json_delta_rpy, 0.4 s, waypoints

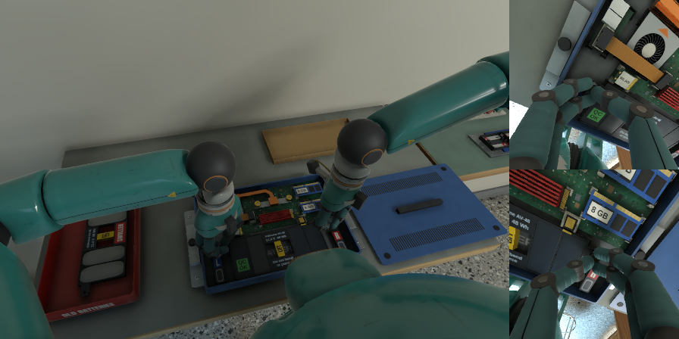R 328 -116 44, 0 1 -100, 49 -87 -1, 0, tips 0 -9 143, 12 8 145, -12 4 145. L 331 113 45, 0 0 -100, 48 -88 0, 0, tips 0 4 142, 12 -10 146, -12 -4 144. Base. Camera 49 127 592, 63 -17 -76, -24 -97 2

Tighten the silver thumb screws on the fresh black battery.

{"right": {"position": {"x": 4.3, "y": 1.1, "z": -1.8}, "rotation": {"roll": -0.2, "pitch": 0.0, "yaw": -52.1}, "thumb": {"thumb_x": 0.0, "thumb_y": 3.8, "thumb_z": -0.9}, "index": {"index_x": 0.0, "index_y": -4.0, "index_z": -1.0}, "middle": {"middle_x": 0.0, "middle_y": -2.1, "middle_z": -0.9}}, "left": {"position": {"x": 0.6, "y": 3.9, "z": -5.2}, "rotation": {"roll": 0.1, "pitch": 0.1, "yaw": -52.0}, "thumb": {"thumb_x": 0.0, "thumb_y": -4.0, "thumb_z": -2.0}, "index": {"index_x": 0.0, "index_y": 6.9, "index_z": -3.0}, "middle": {"middle_x": 0.0, "middle_y": 2.9, "middle_z": -1.1}}, "base": {"forward": -0.1, "left": -0.1, "turn_left": 0.0}}
